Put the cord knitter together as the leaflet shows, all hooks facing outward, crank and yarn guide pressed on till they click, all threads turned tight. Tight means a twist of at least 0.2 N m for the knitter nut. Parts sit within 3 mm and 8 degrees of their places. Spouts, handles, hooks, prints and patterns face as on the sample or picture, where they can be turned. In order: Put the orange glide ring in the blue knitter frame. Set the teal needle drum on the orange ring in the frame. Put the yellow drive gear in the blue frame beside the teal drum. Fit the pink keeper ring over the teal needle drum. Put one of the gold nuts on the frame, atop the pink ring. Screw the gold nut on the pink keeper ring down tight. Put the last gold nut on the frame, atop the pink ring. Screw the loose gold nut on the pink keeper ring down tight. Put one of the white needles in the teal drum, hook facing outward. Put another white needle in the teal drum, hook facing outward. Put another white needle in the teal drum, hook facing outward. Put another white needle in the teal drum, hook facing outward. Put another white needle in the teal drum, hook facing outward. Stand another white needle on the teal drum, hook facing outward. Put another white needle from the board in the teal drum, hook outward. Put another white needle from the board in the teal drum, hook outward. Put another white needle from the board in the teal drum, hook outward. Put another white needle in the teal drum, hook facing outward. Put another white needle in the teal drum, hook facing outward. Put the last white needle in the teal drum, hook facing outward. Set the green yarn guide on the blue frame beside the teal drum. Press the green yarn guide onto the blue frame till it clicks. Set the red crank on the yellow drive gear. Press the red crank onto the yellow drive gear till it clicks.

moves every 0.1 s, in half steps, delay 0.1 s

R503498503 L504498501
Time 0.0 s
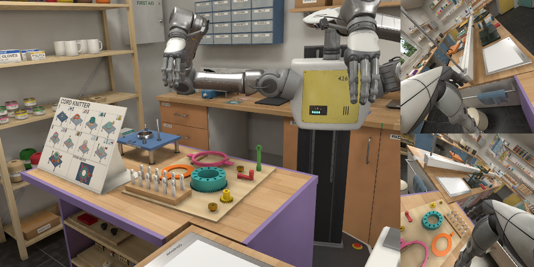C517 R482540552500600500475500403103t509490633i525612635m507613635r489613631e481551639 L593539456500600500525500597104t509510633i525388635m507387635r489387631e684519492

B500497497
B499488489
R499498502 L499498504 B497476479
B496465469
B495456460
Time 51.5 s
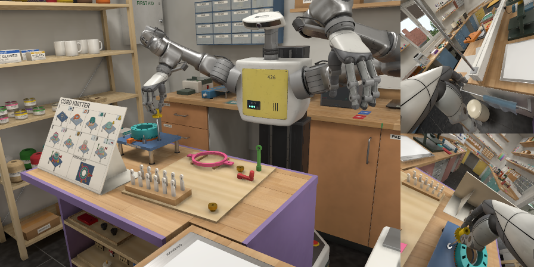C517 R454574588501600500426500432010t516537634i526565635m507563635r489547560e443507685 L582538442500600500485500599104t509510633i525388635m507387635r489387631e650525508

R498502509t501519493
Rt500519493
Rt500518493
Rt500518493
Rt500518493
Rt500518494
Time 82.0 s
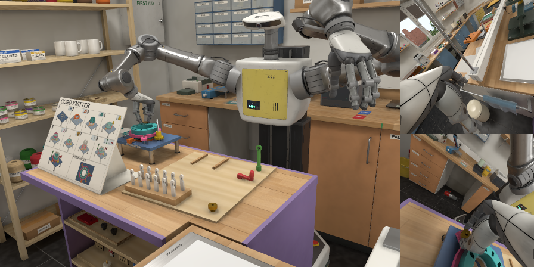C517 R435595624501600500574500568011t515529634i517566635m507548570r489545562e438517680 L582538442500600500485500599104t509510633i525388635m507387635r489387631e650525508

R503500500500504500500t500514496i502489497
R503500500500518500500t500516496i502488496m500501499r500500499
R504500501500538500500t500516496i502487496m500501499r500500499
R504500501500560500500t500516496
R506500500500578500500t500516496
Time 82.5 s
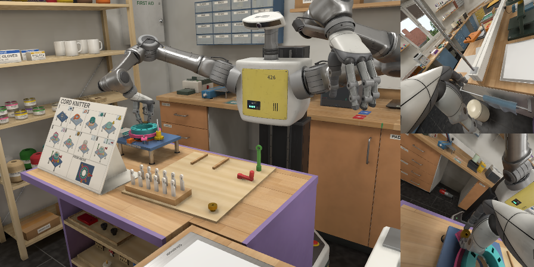C517 R435595624500600500582500557011t515530634i518565635m507549568r489546561e438518682 L582539442500600500485500599104t509510633i525388635m507387635r489387631e650525508

R504500498499586499500t500516496
R504500498499586499500t500516496
R503500497499586501500t500516496
R503500497499584501500t500515496
R501500499499572499500t500515496
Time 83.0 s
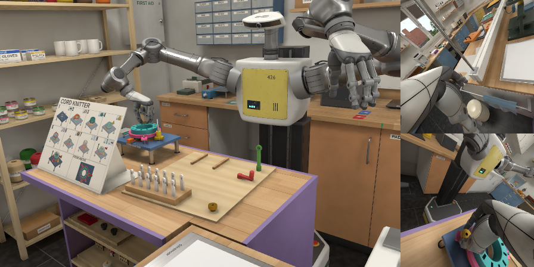C517 R436595623500600500599500485011t515530634i518566635m507549568r489546561e441522698 L582538442500600500485500599104t509510633i525388635m507387635r489387631e650525508

R501500499499552499500t500515496
R501500499497528500500t500515496
Rt500515496
Rt500515496
Rt500515496
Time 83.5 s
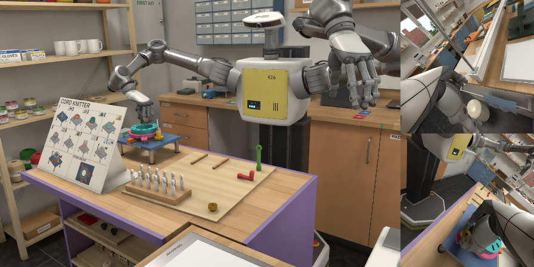C517 R436595623500600499585500448011t515530634i518566636m507549568r489546561e446524708 L582538442500600500485500599104t509510633i525388635m506387635r489387631e649525508

Rt500512497i501490497
Rt500504499i500497499
Rt500499500i500501500
hold
Rt500499500
Ri500501500
Rt500497500i500503500
Rt499496500i499507500m500499503r500499503
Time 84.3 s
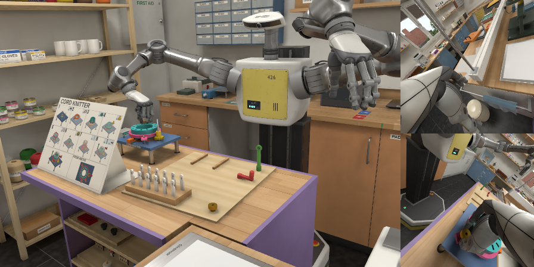C517 R436595623500600499585499448015t515528634i517569636m507549568r489546561e446524708 L582539442501600500485500599104t509510633i525388635m506387635r489387631e650525508

Rm500498507r500499506
Rt500499500i499503500m500498508r500499506
R501496501t500502500m500499508r500499506
R501490501r500499505
R501484501
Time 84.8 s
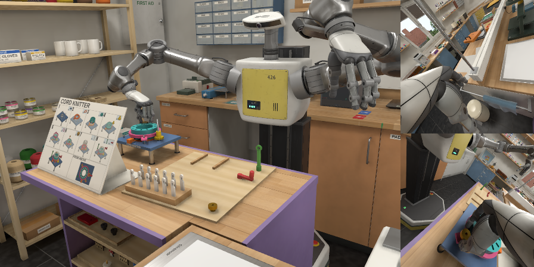C517 R436595623500600499585499448019t514526634i516575636m507546578r489544569e446524708 L582538442500600500485500599104t509510633i525388635m506387635r489387631e650525508

R503480500t500501500m499501502r500499502
R503478500
hold
R501494501
hold
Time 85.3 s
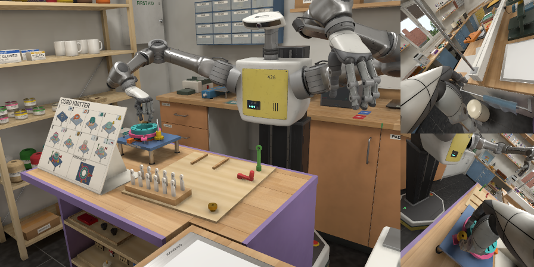C517 R436591623500600499585499448018t515527634i516575636m506547580r489543571e446524709 L582538442500600500485500599104t509510633i525388635m506387635r489387631e650525508

hold
R501498501500478500500t500502500i500497500
R501498501500450500500t501505500i500493500
R503500500501420501500t501508500i500490500
R503500500501398501500t501509500i500493499
R500498500501388501500t501504500i501494499
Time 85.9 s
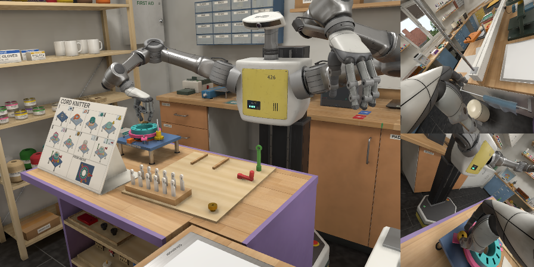C517 R436591623500600499599500490008t516533634i517567636m506547580r489543571e442522701 L582538442501600500485500599104t509510633i525388635m507387635r489387631e650525508

R501498501501386501500t500504500i500497500
R501498501501386501500t500502499i500496499
R501498501501386501500t501512496i502488496m500500497r500501497e490482431
R501496501501384501500t500499500i500499500m501500500r500501500
R501496501503384503500t500506499i501495499m500500499r500500499
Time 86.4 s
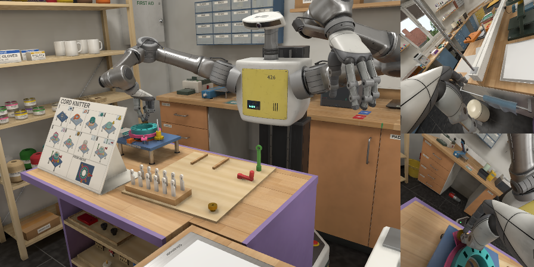C517 R435591623501600499558501582000t517542632i518556633m506547579r489544570e437519681 L582538442501600500485500599104t509510633i525388635m507387635r489387631e650525508

R501498501502386504500t500506498i501495498m500500497r500500497e503480476
R501498501500386503500t499498501i499505501m500500501r500499501
R500498503501384501500
R500498503501386501500m500500502r500500503
R499496501499386501500m500500501e516492553
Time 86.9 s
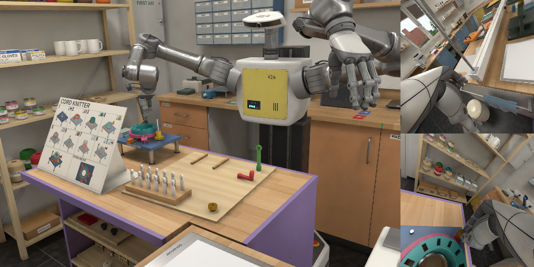C517 R435591623501600500456500590000t517540634i517562635m507547580r489543571e438515679 L582539442500600500485500599104t509510633i525388635m506387635r489387631e650525508

R500498503499386501500
R501498501499386501500
R500498503499386501500
R500498503499394501500
R500498503499408501500
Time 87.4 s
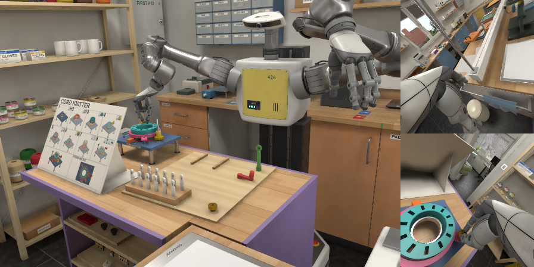C517 R435591623501600501400500506000t517539634i517562635m507547581r489544572e444518701 L582538442500600500485500599104t509510633i525388635m507387635r489387631e650525508

R500504503497440500500
R501508501
R503508500497512500500
R503506500499540499500
R503506500499574499500t500499500e460466408
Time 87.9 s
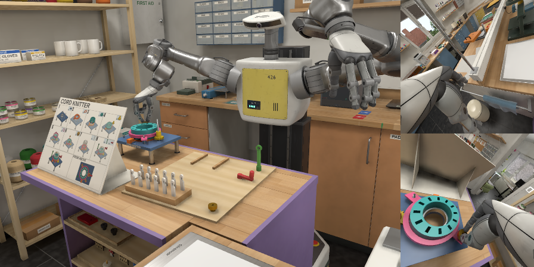C517 R435592623500600500402500479000t517539634i517563635m507547581r489544572e450523715 L582538442500600500485500599104t509510633i525388635m507387635r489387631e649525508

R501506501500602500500
R500506500503614500500i500500501
R501506501503616500500e467478377
R503506503503616500500t501506499i501496499m500500498r500500499
R502508504501616499500t501510497i502491496m500500496r500500497
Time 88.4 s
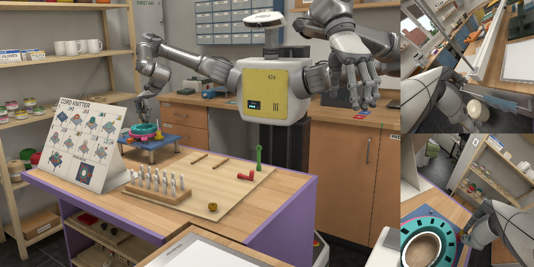C517 R435592623500600499426500567000t517538634i517562636m507547580r489544572e440515688 L582539442500600500485500599104t509510633i525388635m507387635r489387631e650525508

R502508504500616500500t500499501i500501500m500499500r500499500e485510443
R501506501500616500500i499501500m500500502r500500501e488512459
R501506501500616500500t500498500
R501506501500616500500
R501506501499616499500e496518513
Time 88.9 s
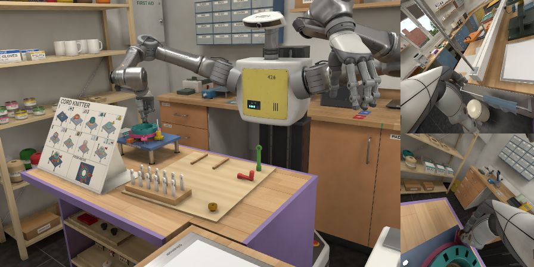C517 R435592623499600500523500597000t517540634i517563635m507547580r489543571e437517676 L582539442500600500485500599104t509510633i525388635m507387635r489387631e650525508

R500506500499616499500
R500506500500616500500t500498501
R500506500500616500500
R500506500497616500500i499501501
R499506501497618500500
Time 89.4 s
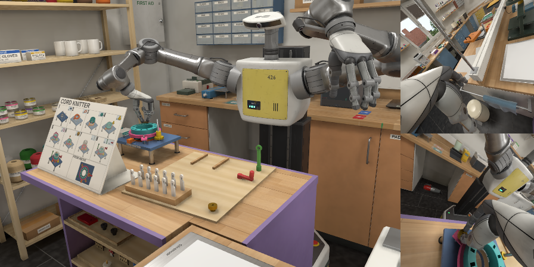C517 R435592623500600501596500528000t517538634i517562635m507547580r489543571e437522686 L582538442500600500485500599104t509510633i525388635m506387635r489387631e650525508

R500506503500618500500
R499506501500614500500
R499506501497598500500
R500504503497580500500i499503501
R500498503499548499500
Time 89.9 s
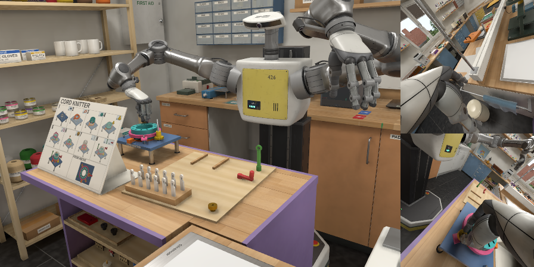C517 R435592622500600501577501436000t516538635i517561635m507547580r489543571e446525710 L582538442500600500485500599104t509510633i525388635m507387635r489387631e649525508

R500492503
Rt500501500i499503500
R503494500i500500499
hold
Ri500499500
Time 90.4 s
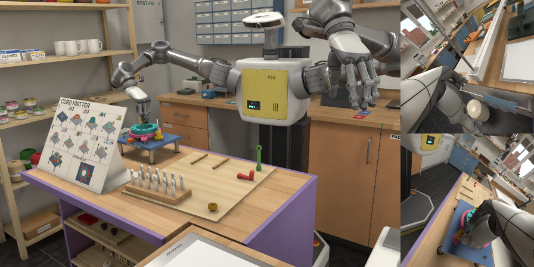C517 R435591622500600500567500426001t516538635i517563635m507547581r489543571e449525715 L581539442501600500485500599104t509510633i525388635m507387635r489387631e649525508

hold
hold
hold
R500498500
hold
hold
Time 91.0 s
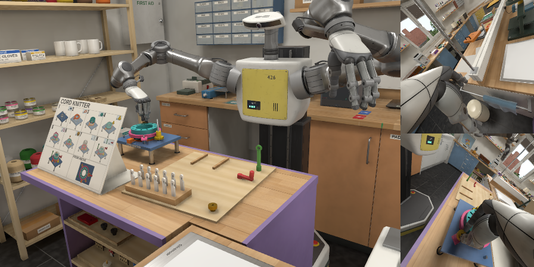C517 R435591622500600500567500426001t516538635i517563636m507547580r489543571e449525715 L582538442500600500485500599104t509510633i525388635m507387635r489387631e649525508

R501498501500476500500
R501498501499446501500
R501500499499416501500
R503500500501394501500
R501500501503386500500
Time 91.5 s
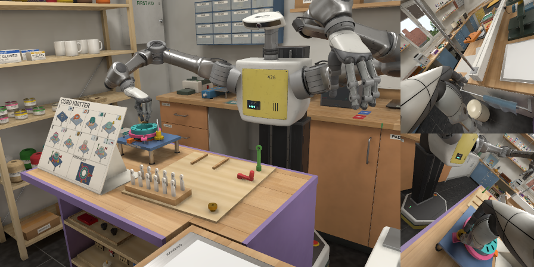C517 R435591623500600499593500464001t516538635i517563636m507547580r489543571e444525707 L582538442501600500485500599104t509510633i525388635m506387635r489387631e649525508

R501498501503382500500e465490399
R504498501501382501500
R504496501501382501500
R501498501501382501500
R501498501501382501500e493484442
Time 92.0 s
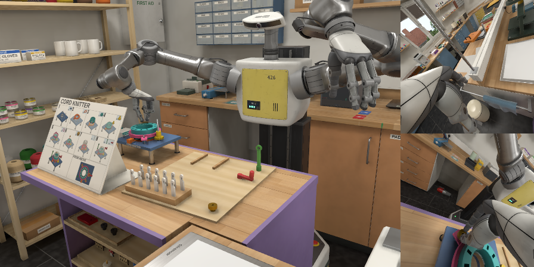C517 R435591623500600498575501566001t516538635i517563636m507547580r489543571e437523685 L582538442500600500485500599104t509510633i525388635m506387635r489387631e650525508

R501498501501380501500
R501498501501380501500
R503498503503382503500e505482491
R501496501501382501500
R500496503501382501500
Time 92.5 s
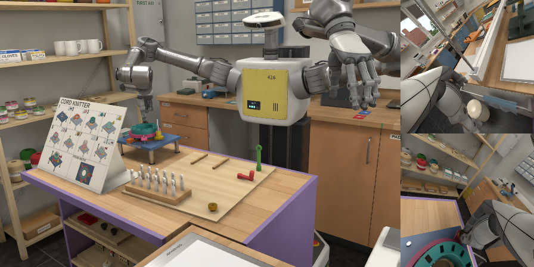C517 R435591623501600500475501597001t516538635i517563636m507547580r489543571e437519678 L582539442500600500485500599104t509510633i525388635m507387635r489387631e650525508

R500498503499382501500
R500498503499382501500
R502498504499382501500
R503498503499384501500
R503500503499390501500
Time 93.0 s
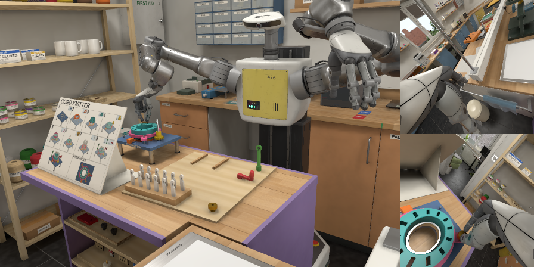C517 R435591623501600501402501522001t516538635i517563636m507547580r489543571e442519696 L582539442500600500485500599104t509510633i525388635m506387635r489387631e650525508

R500502503499418501500
R500504503497450500500
R500506500497484500500
R501508501497516500500
R503508500499556499500
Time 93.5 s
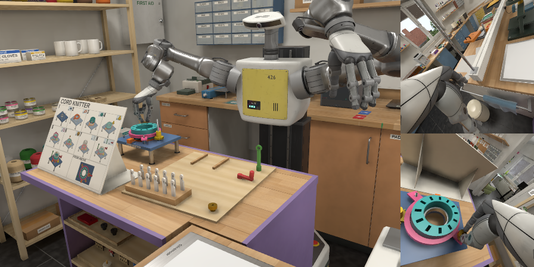C517 R435592623500600501404500473001t516538635i517562636m507547580r489543571e450523715 L582538442500600500485500599104t509510633i525388635m507387635r489387631e649525508

R503506500499590499500e452470393
R500508500500610500500
R500508500503618500500
R501506501503620500500
R503506503503620500500
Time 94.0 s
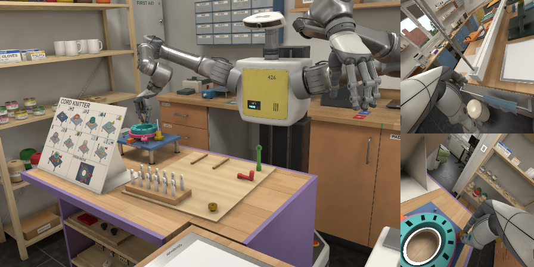C517 R435592623500600499418501558000t517539634i517562635m507547580r489543571e440517692 L582539442500600500485500599104t509510633i525388635m507387635r489387631e649525508

R503508503501620499500t500499500i500501500e482510431
R503508503501618499500e487512452
R501506501500618500500e489518471
R501506501500620500500
R501508501500620500500
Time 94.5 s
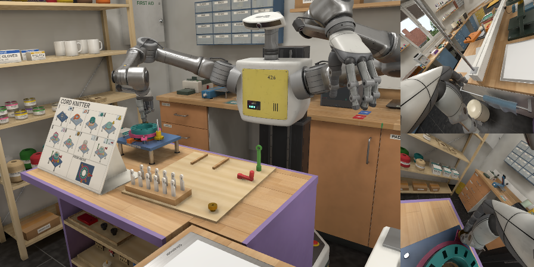C517 R435592623500600500514500599001t517539634i517563635m507547581r489543571e436520677 L582538442500600500485500599104t509510633i525388635m506387635r489387631e650525508

R501506501500620500500t500499500
R500506500499620499500e504512539
R501506499499620499500
R501506499499620501500
R500506500499620501500
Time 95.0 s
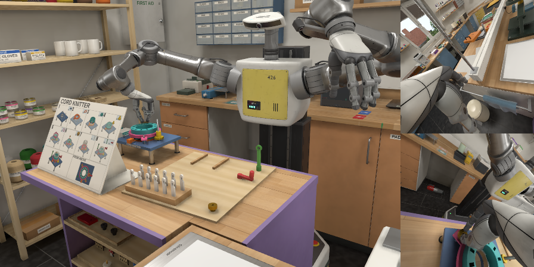C517 R435592623500600501595500532001t516538634i517563635m507547580r489543571e437524686 L582538442500600500485500599104t509510633i525388635m507387635r489387631e650525508

R499506501497620500500i499500501
R499506501497616500500
R499506501499604499500
R499506501499584499500
R499498501499550499500i499503500
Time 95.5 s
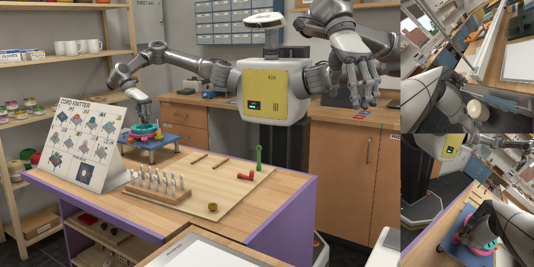C517 R435592622500600501578501437000t516538634i517561636m507547580r489543571e446525709 L582538442500600500485500599104t509510633i525388635m507387635r489387631e649525508

R500492503500522500500
R501494501500506500500t500501500
hold
Ri500499500
hold
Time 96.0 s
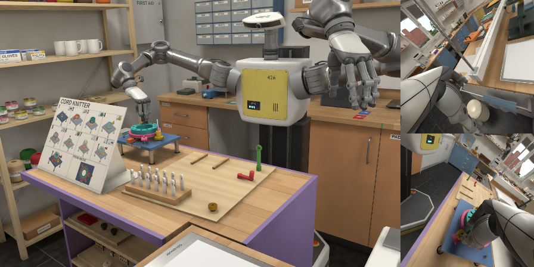C517 R435592622500600501567500426001t517538634i517563636m507547581r489543571e449526715 L581538442501600500485500599104t509510633i525388635m507387635r489387631e649525508

R501498501500496500500
R501498501500476500500
R503498500500450500500
R501498499500418500500e460492428
R500498500500394500500
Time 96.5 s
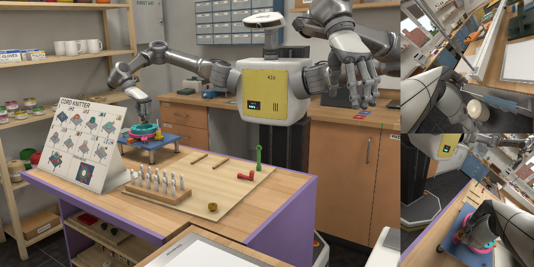C517 R435591623500600500584500446000t517539634i517562636m507547580r489543571e447525711 L582538442500600500485500599104t509510633i525388635m506387635r489387631e649525508

R500496500500384500500
R503498500501382499500
R504498501503382500500e472492403
R503498503501382501500
R501496501501382501500
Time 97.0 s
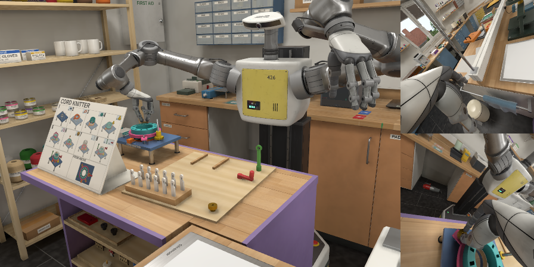C517 R435591623501600499588500548000t517539634i517562636m507547580r489543571e437524688 L581539442501600500485500599104t509510633i525388635m507387635r489387631e650525508

R501498501501382501500e493484442
R501498501501382501500
R501498501503382503500e503478473
R501498501501382501500e509470490
R501496501501380501500
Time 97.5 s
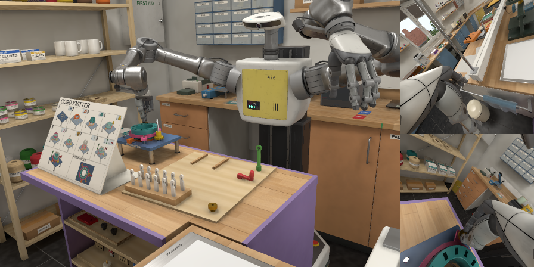C517 R435591623501600500498500600000t517539634i517562636m507547580r489543571e436520677 L582539442501600500485500599104t509510633i525388635m507387635r489387631e650525508

R503496503500382503500
R502498504499382501500e516490553
R500498503499382501500
R501498501499382501500
R501498501499384501500
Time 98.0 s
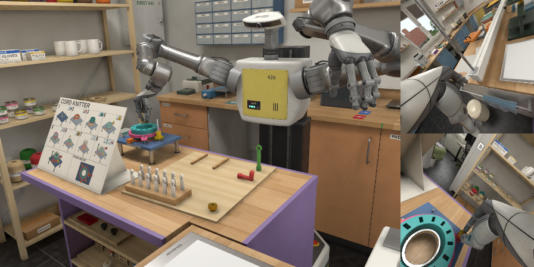C517 R435591623500600501410500543000t517539634i517562636m507547580r489543571e440516690 L582539442500600500485500599104t509510633i525388635m507387635r489387631e650525508

R500498503497390500500
R502500504497418500500
R502502504499450501500
R500506500497484500500
R501508499497516500500
